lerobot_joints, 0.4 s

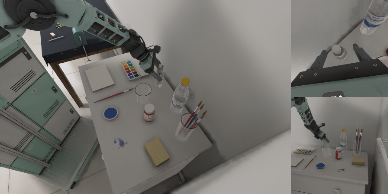R joints -46 63 7 71 -72 28 -85, 773 389 101, 64 15 -76, 23 -97 -1, 84. Torso joints 737. Camera 888 -150 646, -20 55 -81, 94 35 1
{"j1.pos": -45.6, "j2.pos": 63.1, "j3.pos": 6.6, "j4.pos": 70.8, "j5.pos": -72.5, "j6.pos": 28.4, "j7.pos": -85.0, "grip.pos": 76, "t1.pos": 737.4}

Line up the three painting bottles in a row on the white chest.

{"j1.pos": -47.0, "j2.pos": 67.0, "j3.pos": 4.1, "j4.pos": 69.2, "j5.pos": -74.6, "j6.pos": 26.3, "j7.pos": -81.0, "grip.pos": 76, "t1.pos": 737.5}
